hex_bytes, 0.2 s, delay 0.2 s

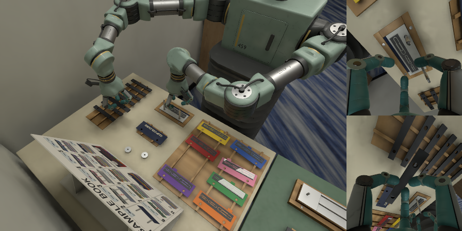R -229 619 574, 5 100 7, 61 -9 79, 20, tips 0 -20 133, 14 10 132, -14 10 131. L 19 661 614, -2 100 -3, -61 -4 -79, 44, tips 0 31 132, 26 -15 133, -26 -15 132. Base. Camera 708, 1 77 64, 100 -1 0

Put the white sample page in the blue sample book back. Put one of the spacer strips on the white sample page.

6B6960820800800800F6F800800800800800800800800800A0988A7B38328027E5B01800800800800800800800800800800800800
